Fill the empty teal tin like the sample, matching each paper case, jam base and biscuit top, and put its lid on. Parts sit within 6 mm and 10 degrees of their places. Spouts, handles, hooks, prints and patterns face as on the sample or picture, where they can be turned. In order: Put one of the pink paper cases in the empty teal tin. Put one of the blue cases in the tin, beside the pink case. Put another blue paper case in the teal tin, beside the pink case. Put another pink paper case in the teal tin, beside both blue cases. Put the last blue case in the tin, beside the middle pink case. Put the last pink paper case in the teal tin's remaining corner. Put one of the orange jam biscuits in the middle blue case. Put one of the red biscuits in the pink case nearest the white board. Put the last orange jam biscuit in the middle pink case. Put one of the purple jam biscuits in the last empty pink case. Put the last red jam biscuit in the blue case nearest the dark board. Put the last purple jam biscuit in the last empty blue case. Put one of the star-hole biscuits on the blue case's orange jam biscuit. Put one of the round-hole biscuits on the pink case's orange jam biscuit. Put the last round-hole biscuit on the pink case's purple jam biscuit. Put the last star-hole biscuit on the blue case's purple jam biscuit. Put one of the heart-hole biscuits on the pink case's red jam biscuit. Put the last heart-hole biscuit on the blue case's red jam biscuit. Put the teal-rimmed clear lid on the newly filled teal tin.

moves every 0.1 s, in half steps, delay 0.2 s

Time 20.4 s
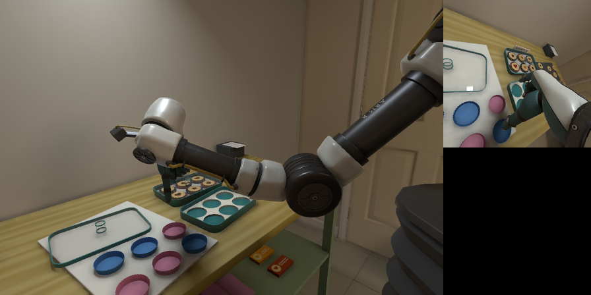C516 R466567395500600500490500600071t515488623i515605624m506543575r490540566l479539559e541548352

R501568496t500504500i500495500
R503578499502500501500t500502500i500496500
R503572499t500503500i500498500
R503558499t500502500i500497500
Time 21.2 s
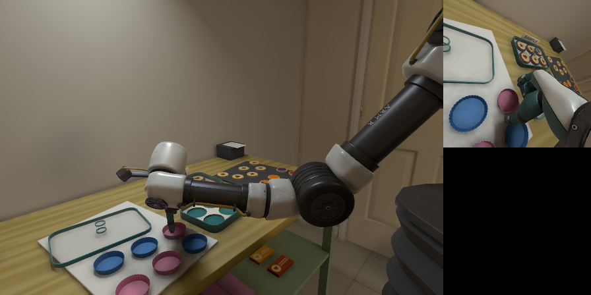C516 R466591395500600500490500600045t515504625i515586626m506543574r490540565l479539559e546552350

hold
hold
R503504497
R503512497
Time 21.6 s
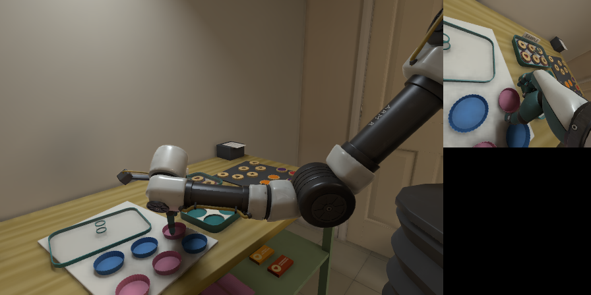C516 R466591395500600500490500600050t515502624i515591626m506543574r490540566l479539560e546552351

R503518497
R501518498
R501514498
R501508498
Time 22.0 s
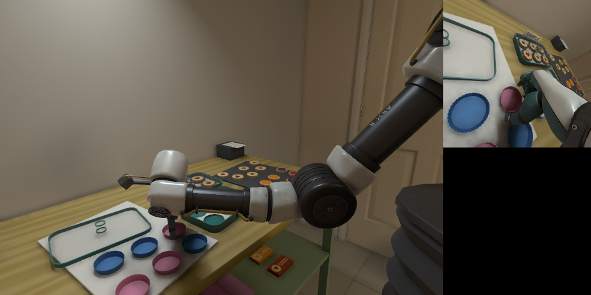C516 R466595395500600500490500600050t515502624i515591626m506543574r490540566l478539560e547553350

hold
R503498497
hold
R503496499500502500500
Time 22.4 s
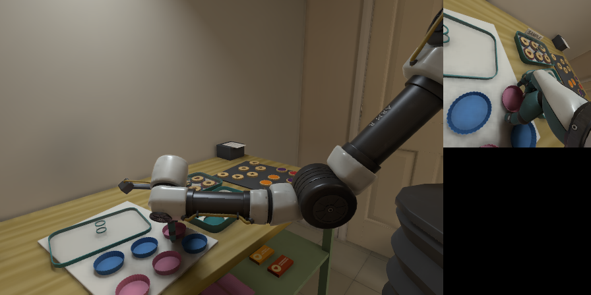C516 R466597395500600500490500600050t515502624i515591626m506543574r490540566l478539560e547553350

R501496498
hold
hold
Rt500507500i500491499
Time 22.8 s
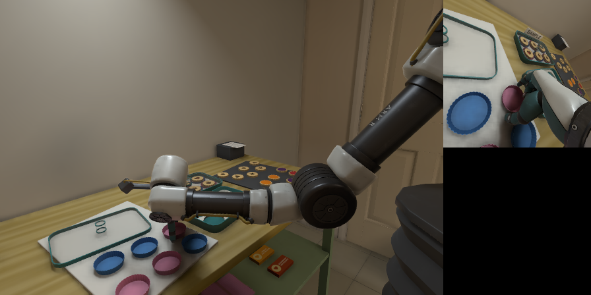C516 R466597395500600500491500600050t515502624i515591626m506543574r490540566l478539560e547553350

hold
Ri500496500
Ri500499500
Rt500505500i500495500m500500498r500500498l500500498
Rt500504500m500500497r500500497l501500497
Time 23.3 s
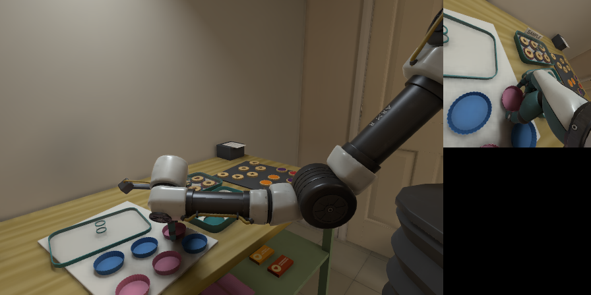C516 R466597395500600500491500600042t515507624i515585625m506543574r490540566l478539560e547553350

Rt500505500i500494500m500500497r500500497
Rm500500497r500500497l501501498
Rm500500497r500501498l500501498
Rr500501498
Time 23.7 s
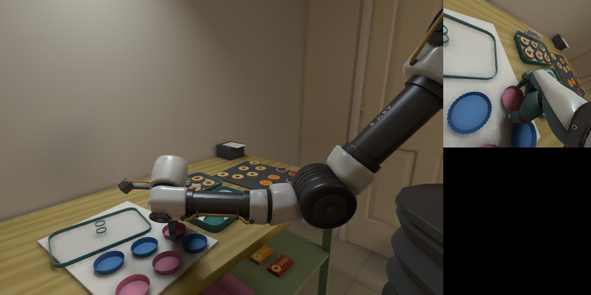C516 R466597395500600500491500600040t515508624i515583625m506543571r490540563l479539557e547553350

hold
R503494499
R503480499
R504464499
R508446509
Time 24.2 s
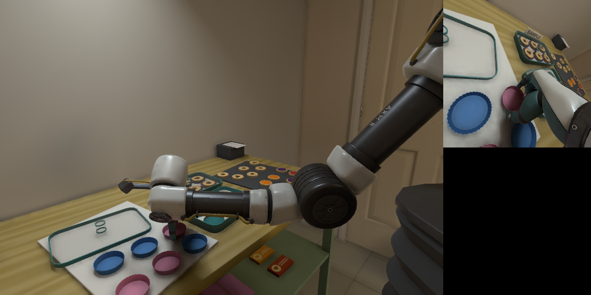C516 R466596395500600500491500600040t515508624i515583625m506543569r490541561l479540555e547553350

R516438522
R531444546
R545458566
R553474581
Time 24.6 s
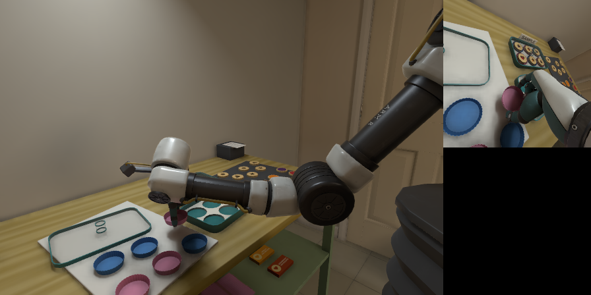C516 R469585400500600500491500600040t515508624i515583625m506543569r490541561l479540555e548553355

R554486584500498500500
R555494586
R554498584
R553504581
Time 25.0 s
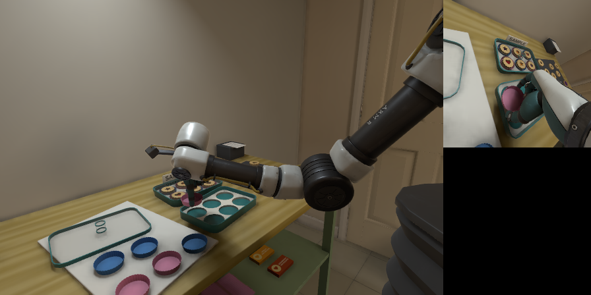C516 R480582418500600500490500600040t515508624i515583625m506543569r490541561l479540555e558553370

R550510576
R538518557
R524524536
R512520515
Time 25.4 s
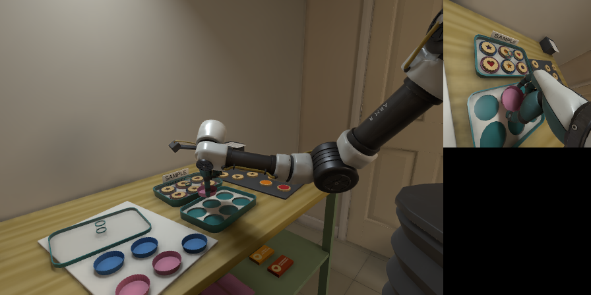C516 R489585433500600500490500600040t515508624i515583625m506543569r490541561l479540555e568550384

R504510501
R501502498
hold
hold
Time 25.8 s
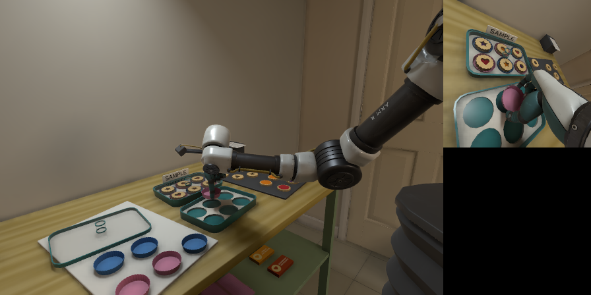C516 R491588435500600500490500600040t515508624i515583625m506543569r490541561l479540555e570551384

hold
R501508498
R501522498
R501532498
R501532498
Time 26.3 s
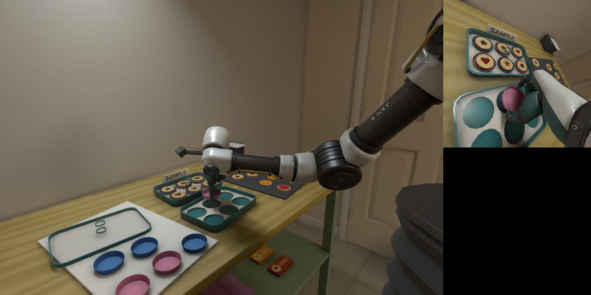C516 R491591436500600500490500600040t515508624i515583625m506543569r490541561l479540555e570551384

R501524498
R503514499
R501506498
hold
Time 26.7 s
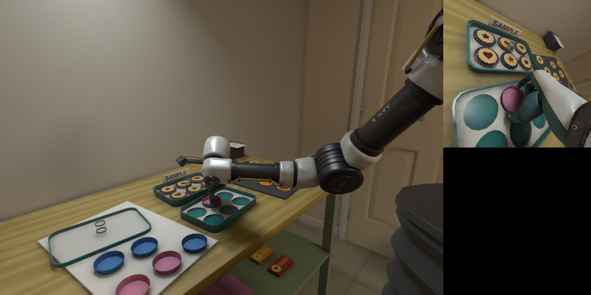C516 R491597436500600500490500600040t515508624i515583625m506543569r490541561l479540555e569552382

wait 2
Rt500503500i500498500
R503494499t500501500i500499500
Rt500498500i500502500
Rt500495500i500504500
Rt500492500i500508500m500500501r500500501l500500501
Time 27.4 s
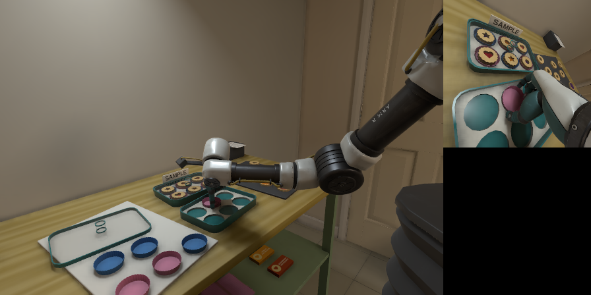C516 R491597436500600500490500600041t515508624i515584625m506543569r490541561l479540555e569552382

Rt500495500m500500503r500500502l500500502
Rt500498500m500500504r500499503
Ri500501500m500500504r500499503l500500502
R501486498t500501500r500500502
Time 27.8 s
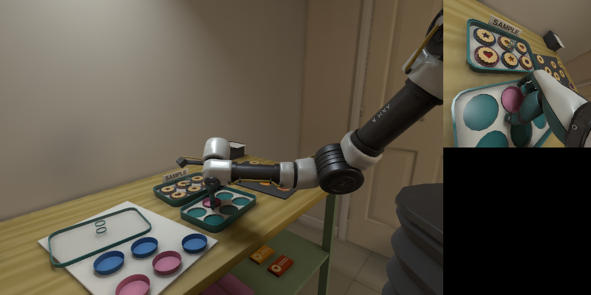C516 R491597436500600500490500600052t515501624i515592625m506543571r490541562l478540557e569552382

R501470498r500500502l500500501
R498450487l500500501
R496436467
R491440438m500500501
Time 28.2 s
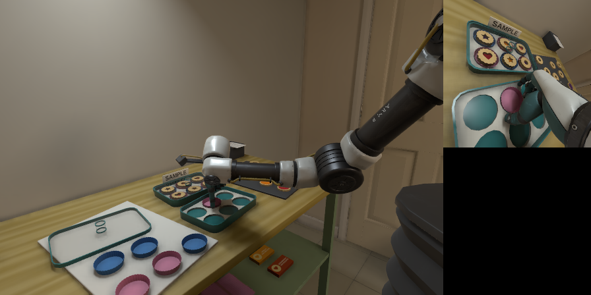C516 R491594436500600500490500600051t515502624i515592625m506543574r490540565l478540558e570551383

R486456411l501499501
R482474390
R482488384
R482496384
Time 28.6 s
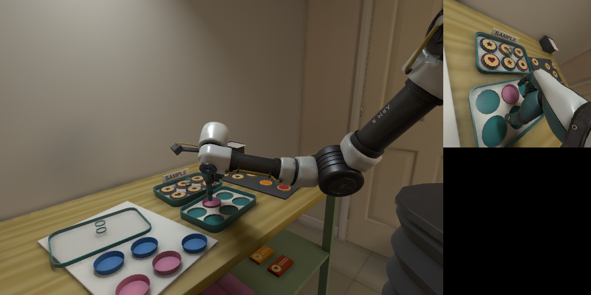C516 R488583422500600500490499600051t515502624i515592625m506543574r490540566l479539559e567555374

R482498386
R480504385
R483512389
R486522404
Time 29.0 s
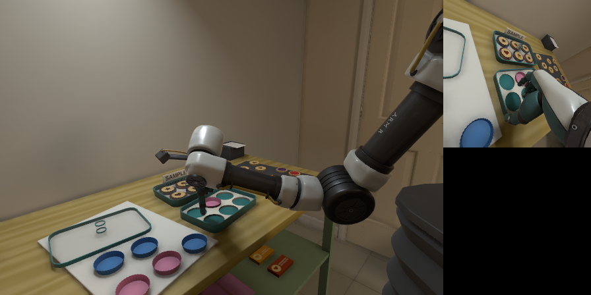C516 R484583398500600501490499600051t515502624i515592625m506543575r490540566l479539560e561560354

R491534434
R495534465
R500522487
hold
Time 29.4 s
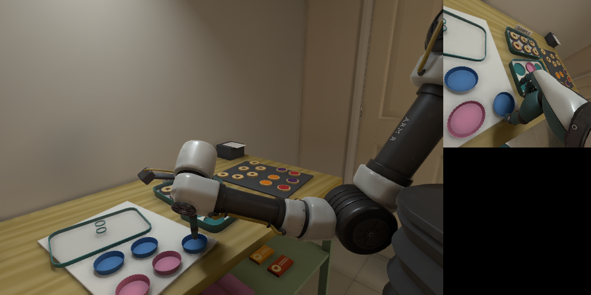C516 R481589381500600501490499600051t515502624i515592625m506543575r490540566l479539560e560561341

hold
hold
R501506498
R501516498
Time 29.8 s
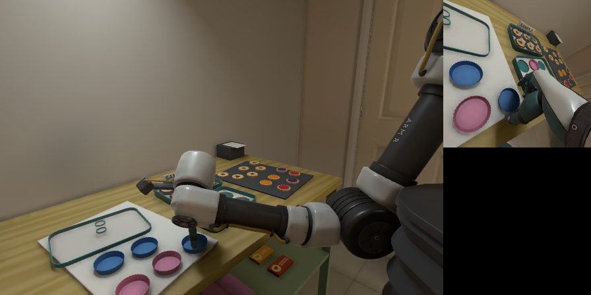C516 R481591381500600500490500600051t515502624i515592625m506543575r490540566l479539560e561561341

R503522499
R503522499
R503518499
R501510498
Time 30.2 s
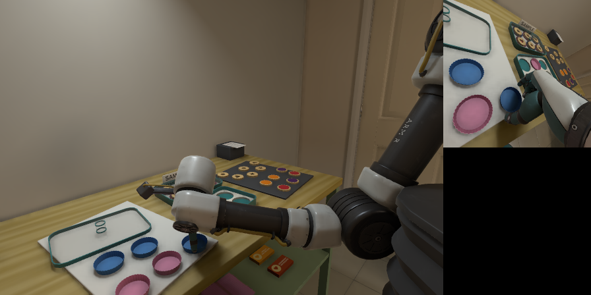C516 R481594381500600500490500600051t515502624i515592625m506543575r490540566l479539560e562562341

R501504498
hold
hold
hold
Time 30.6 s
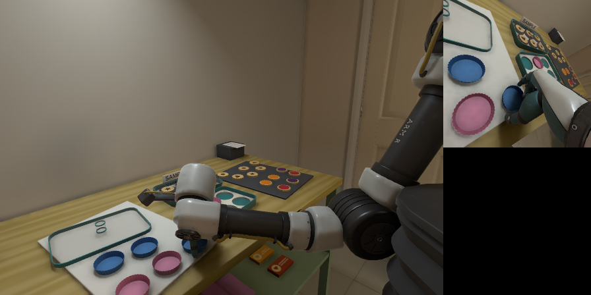C516 R481597381500600500490500600051t515502624i515592625m506543575r490540566l479539560e562562341

Rt500506500i500494500
hold
Rt500506500
Rt500505500i501495500
Rt500505500i501495500m500500499r500500499l500500499
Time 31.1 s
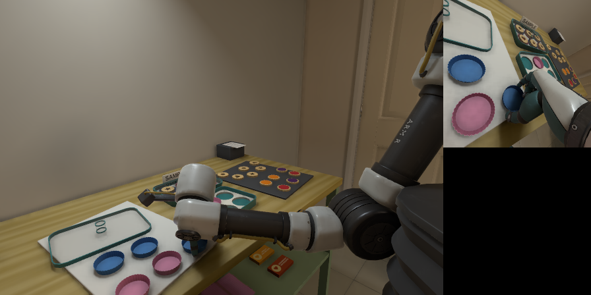C516 R481597381500600500490500600042t515508624i515586625m506543575r490540566l479539560e562562341

Ri500495500m500500497r500500497l500500498
Rt500505500i500495500l500500497
Rm500500497r500500497
Rt500505500m500500497l500501498
Rr499501498
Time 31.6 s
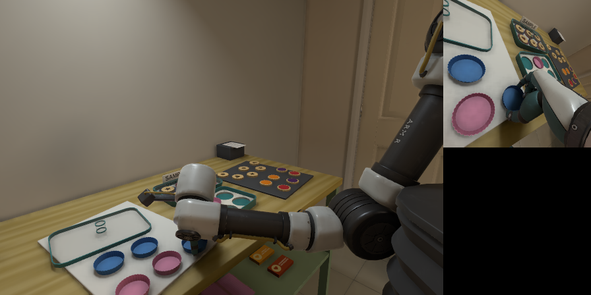C516 R481597381500600500490500600040t515509624i515584625m506543572r491540563l479539557e562562341

hold
R501494498
R501480498
R503462499
R509444510
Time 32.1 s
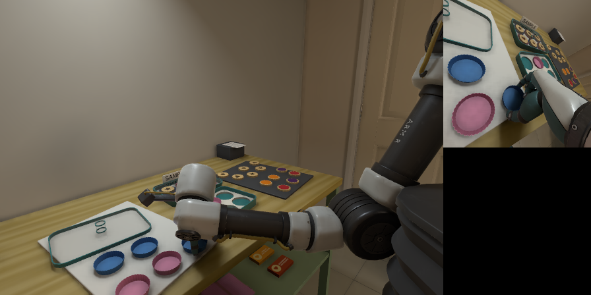C516 R481597381500600500490500600039t515509624i515584625m506543569r490541561l478540556e562562341

R516436527
R531444553
R543460574
R551478587
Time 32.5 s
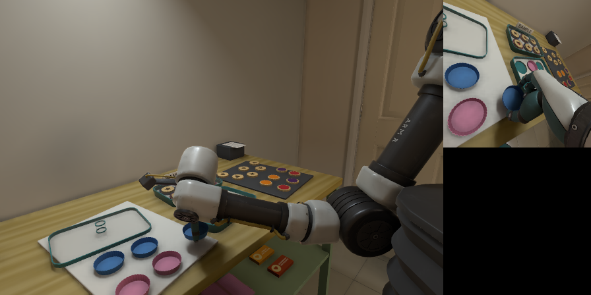C516 R483586384500600500490500600039t515509624i515584625m506543569r490541561l478540556e562562346

R551488591
R552496589
R552498589
R549506586500502500500
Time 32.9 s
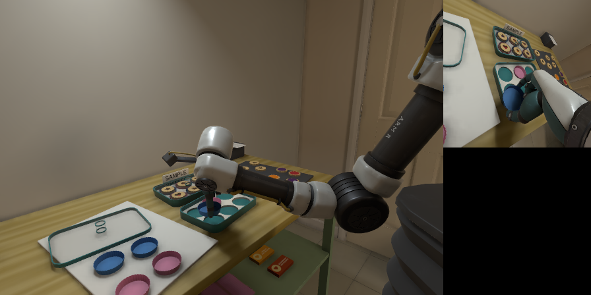C516 R493582403500600500490500600039t515509624i515584625m506543569r490541561l478540556e572561367

R546516581t501505500m500501499l500500499
R535526558
R520530534500500500500
R508524513
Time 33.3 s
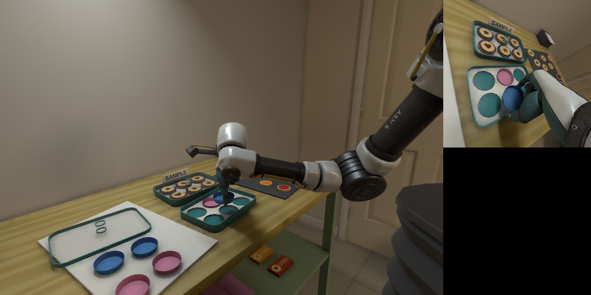C516 R503585421500600500491500600039t515510624i515584625m506544569r490541561l478540555e585554385

R502512501
R499502497
hold
hold
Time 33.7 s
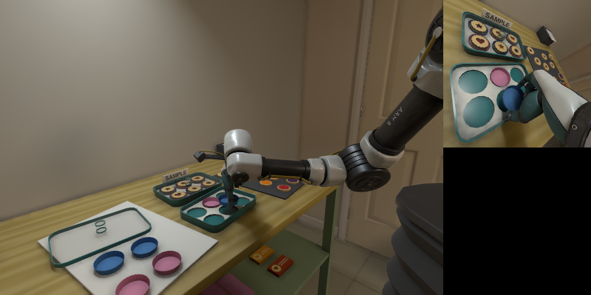C516 R505590424500600500491500600040t515510624i515584625m506544568r490541561l478540555e587554386

hold
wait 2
R499498497
hold
hold
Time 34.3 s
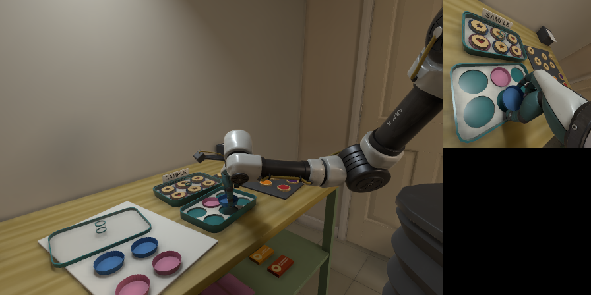C516 R505590424500600500491500600040t515510624i515584625m506544568r490541561l478540555e586554386

hold
R499508497
R499518497
R499526497
R501526498
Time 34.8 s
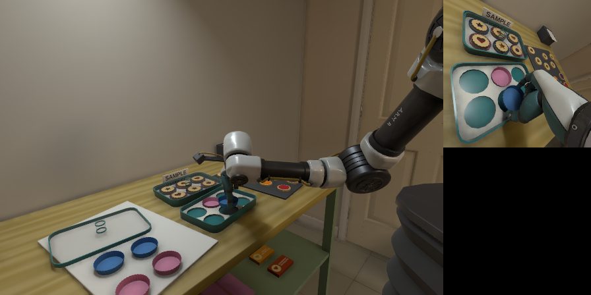C516 R504592424500600500491500600040t515510624i515584625m506544568r490541561l478540555e586554384

R501520498
R501512498
R501504498
hold
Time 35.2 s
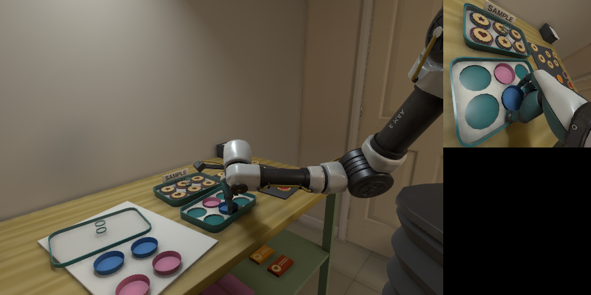C516 R504597424500600500491500600040t515510624i515584625m506544568r490541561l478540555e586556382

R501498498500498500500
hold
hold
R499496497t500502500i500498500
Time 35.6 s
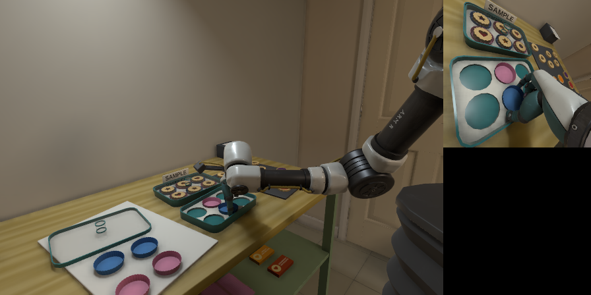C516 R504597424500600500490500600040t515510624i515584625m506544568r490541561l478540555e587556382

R499492497t500501500i501500500
R499476497t500498500i500502500
R497458497t500496500i500504500
R482442483t500492500i500507500m500500502r500500501l500500501
R463436466t500494500m500499504r500500502l500500502
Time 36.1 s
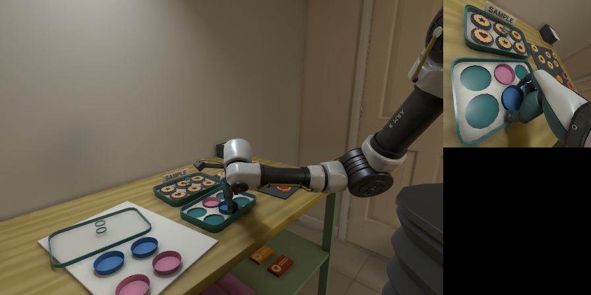C516 R504593424500600500490500600043t515508624i515587625m506544568r490541561l478540555e586555384

R438448445i500503500m500499504
R420468431m500500503r500500502
R410484423m500500502r500500502l501500502
R408492422r500500502
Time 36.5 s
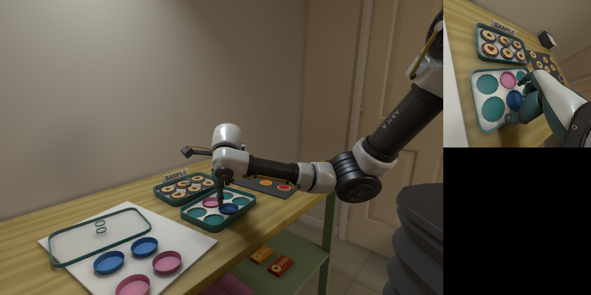C516 R493584414500600499490501600051t515502624i515592625m506543572r490541563l478540557e572557373

R409496420m500500501r500500502
R410498423l500499501
R410498423
R410498423
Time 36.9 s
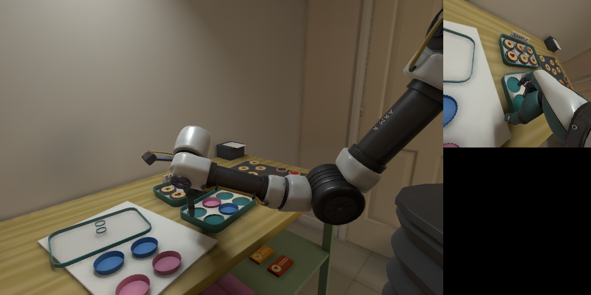C516 R474583398500600499490501600051t515502624i515592625m506543574r490541565l478540559e552555355

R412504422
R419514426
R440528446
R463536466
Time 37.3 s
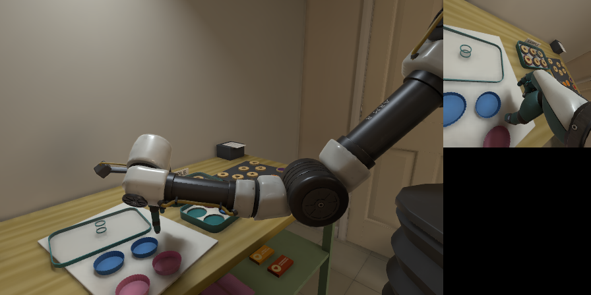C516 R455585383500600500490500600051t515502624i515592625m506543574r490541566l478539559e536545342

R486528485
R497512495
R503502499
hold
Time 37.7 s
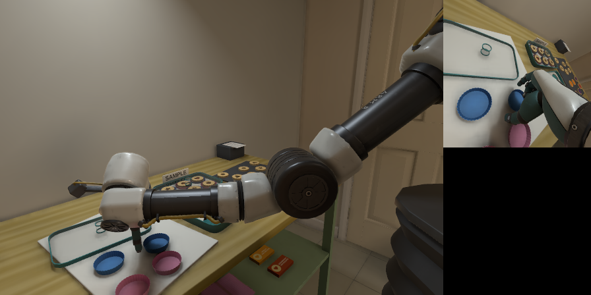C516 R450591378500600500490500600051t515502624i515592625m506543574r490541566l478539559e532540339

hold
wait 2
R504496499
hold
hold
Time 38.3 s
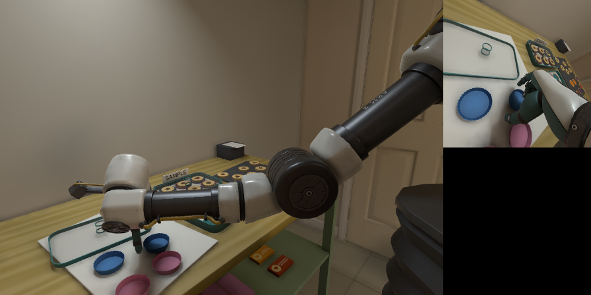C516 R450591378500600500490500600051t515502624i515592625m506543574r490541566l478539559e532541339

hold
R513496504502508501500
R527494513502514501500
R536494519500518500500
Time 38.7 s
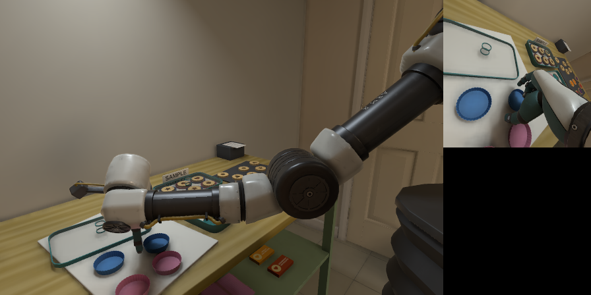C516 R451591379500600500492500600051t515502624i515592625m506543574r490541566l478539559e533541339

R536494519500518500500
R525498513500512500500
hold
R503500499
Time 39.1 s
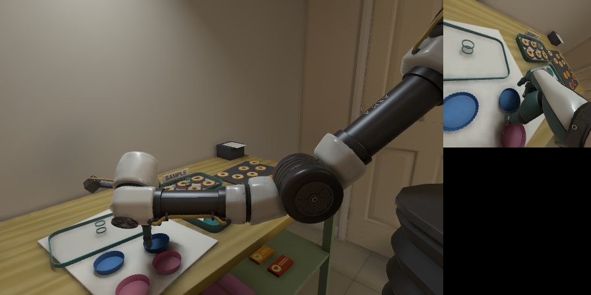C516 R457591383500600500503500600051t515502624i515592625m506543574r490541566l478539559e536544341

hold
hold
hold
R501504496
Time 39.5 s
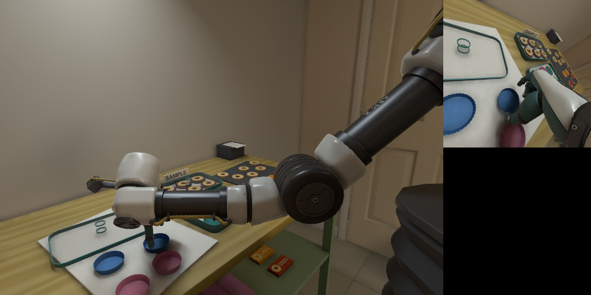C516 R457591383500600500504500600051t515502624i515592625m506543574r490541566l478539559e536544341

R500512494
R498518493
R497520495
R499516497
R501508498
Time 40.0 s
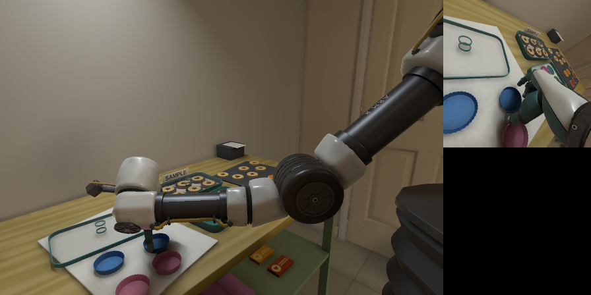C516 R457594382500600500504500600051t515502624i515592625m506543574r490541566l478539559e535544341

R503502499
hold
hold
hold
